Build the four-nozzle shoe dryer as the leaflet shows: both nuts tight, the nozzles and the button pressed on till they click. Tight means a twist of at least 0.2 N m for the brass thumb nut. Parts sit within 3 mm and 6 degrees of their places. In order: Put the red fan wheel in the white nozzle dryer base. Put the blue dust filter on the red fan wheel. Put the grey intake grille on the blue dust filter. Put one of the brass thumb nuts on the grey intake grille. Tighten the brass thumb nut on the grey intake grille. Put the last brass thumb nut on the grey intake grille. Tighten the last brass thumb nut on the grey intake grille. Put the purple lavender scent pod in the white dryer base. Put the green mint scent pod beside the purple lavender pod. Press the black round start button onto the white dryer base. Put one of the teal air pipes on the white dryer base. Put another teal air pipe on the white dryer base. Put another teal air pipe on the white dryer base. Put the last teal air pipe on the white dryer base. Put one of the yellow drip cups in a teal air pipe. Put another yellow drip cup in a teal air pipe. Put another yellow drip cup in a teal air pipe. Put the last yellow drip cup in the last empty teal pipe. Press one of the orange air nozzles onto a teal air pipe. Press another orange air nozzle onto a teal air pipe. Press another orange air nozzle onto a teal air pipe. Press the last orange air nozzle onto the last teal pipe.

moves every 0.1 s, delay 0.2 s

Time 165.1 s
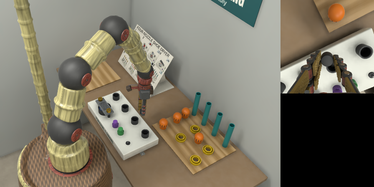C543 R518816552500600500513500401030e483660503

R482496461500492500500
R478498452500489500500
R476500447500488500500
R476502446500487501500
R476504447499487501500
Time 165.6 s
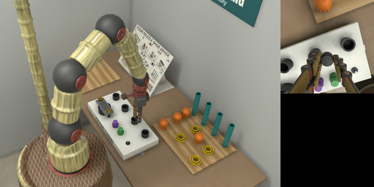C543 R511815536500600501526500403030e480655496

R478505451499488500500
R480507456499490500500
R485508468499493500500
R491508480500496500500
R496504492500498500500
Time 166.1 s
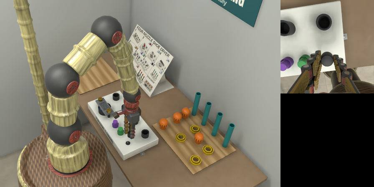C543 R501818510500600500545500411030e478650485

hold
hold
hold
hold
R498502502
R497506505
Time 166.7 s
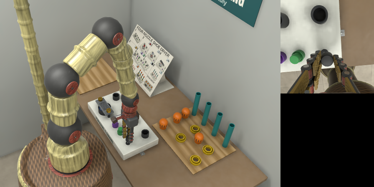C543 R500820508500600500547500412030e478651485

R497509504
R499508501
R499507499
R500506498
R499506498
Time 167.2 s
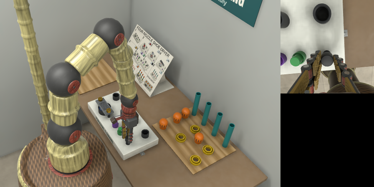C543 R499824510500600500547500412030e480655488

R499506499
R499506500
R499507499
R500509498
R500508499
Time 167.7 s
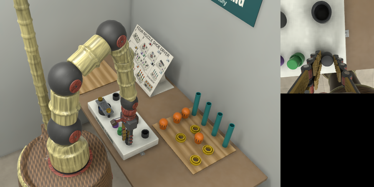C543 R499827510500600500547500412030e482658490

R500508498
R500510498
hold
R500509498500500500490
hold
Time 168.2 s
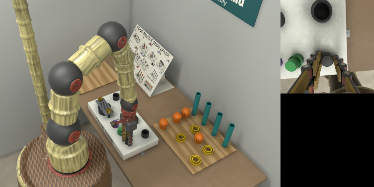C543 R499829510500600500547501412030e483659491

hold
hold
hold
hold
R500503498
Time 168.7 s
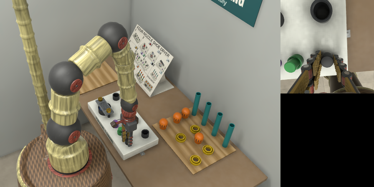C543 R499830510500600500547500412029e483660491

R500500498500500500510
R500499498
hold
hold
hold
hold
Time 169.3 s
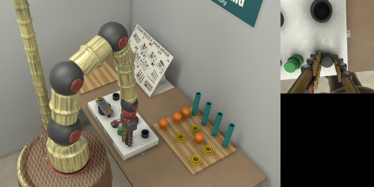C543 R499830510499600500547500412032e483659491

R499497499
R499492499
R500485499
R500477499
R501473499
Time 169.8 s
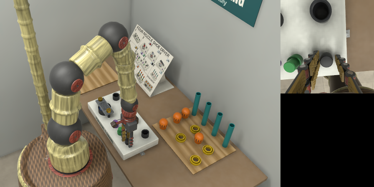C543 R499828510500600500547500412040e481657490

R512476500
R525483500
R539486500
R549485500
R554483500
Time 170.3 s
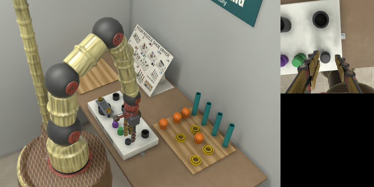C543 R504819510500600500547500412040e480651484

R555484499
R555484500
R555484500
R556484500
R556485500
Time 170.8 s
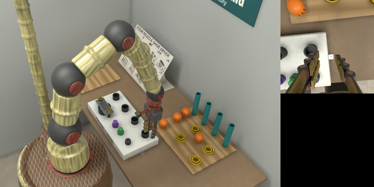C543 R530811511499600500547501412040e489651480

R556486500
R556485500
R556485500
R556485500
R556486500
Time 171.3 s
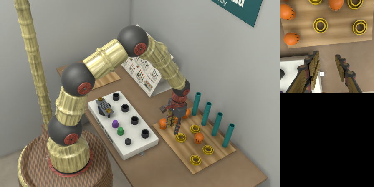C543 R559804513499600500547500412040e501655478

R556486500
R556486500
R556486500
R556487499
R556487500
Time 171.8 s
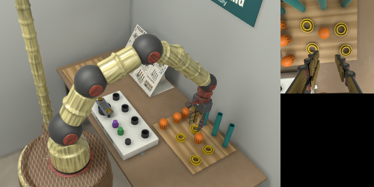C543 R591797515499600500547500412040e516666479

R556487500
R555488500
R552490499
R547492499
R535496499
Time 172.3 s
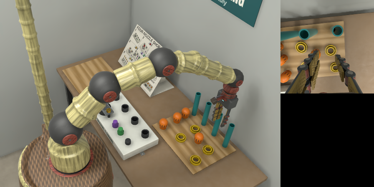C543 R617792516499600500547500412040e528679479

R521499500
R508500499
R501498499
hold
hold
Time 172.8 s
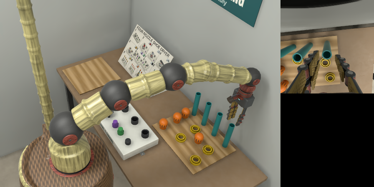C543 R633791517499600500547500412040e537694480

hold
hold
hold
hold
hold
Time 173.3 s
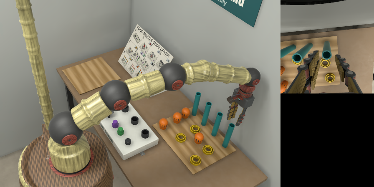C543 R633791517500600500547500412040e537694480

R498502498
R498506498
R498509498
R498508499
R498504499
hold
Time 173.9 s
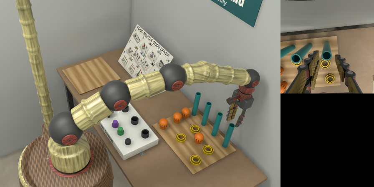C543 R633794517500600500547500412040e537696480

hold
hold
hold
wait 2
R498497498
hold
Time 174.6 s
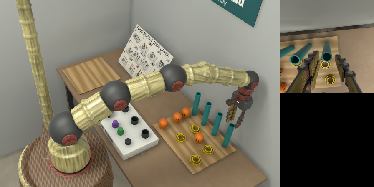C543 R632795517500600500547500412040e537696480

hold
hold
R499503499
R499508499
R498516498
R498520498
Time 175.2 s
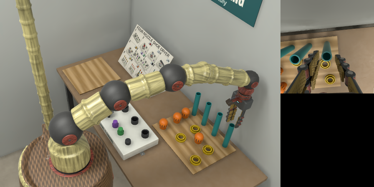C543 R632795517500600500547500412040e537696480

R498518498
R499511499501500499486
R499503499
hold
R498499498500500500500
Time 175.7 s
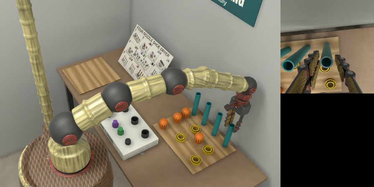C543 R632804517500600500547500412040e538700481

hold
hold
hold
R499499499500500500496
hold
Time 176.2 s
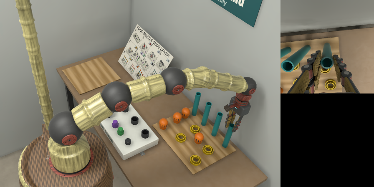C543 R632804516500600500547500412028e538700481

hold
R498492498
R497484498
R495470499
R488463500
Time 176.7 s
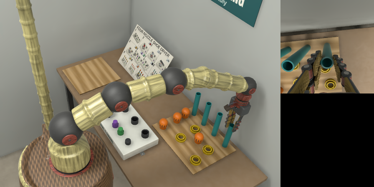C543 R632802516500600500547500412028e538698480

R472462502
R455468503
R444474504
R441479504
R441484505
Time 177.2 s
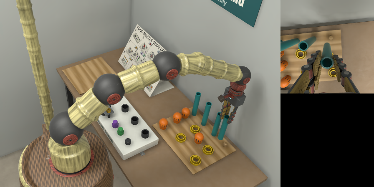C543 R617787517501600500547500412028e526675479

R441487505
R440489505
R439490505
R439491505
R439492505
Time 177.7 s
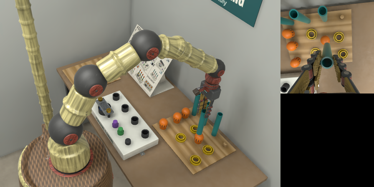C543 R587781519501600500547500412028e506655478

R439494505
R438495505
R439496505
R439498505
R439500505
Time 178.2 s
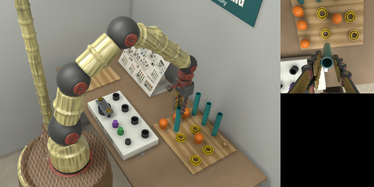C543 R556778521501600500547500412028e487643475

R440502505
R443506505
R449510504
R464512502
R480511501500500501500
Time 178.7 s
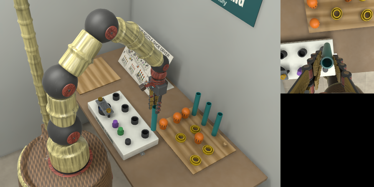C543 R527781523501600500547500412028e472637473

R493506501
R498502499
hold
hold
R499498499
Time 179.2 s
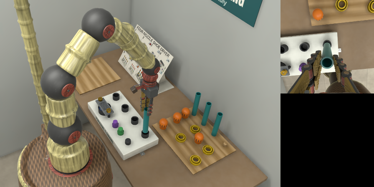C543 R522785524500600500547500412028e472638474

hold
hold
R501499500
hold
hold
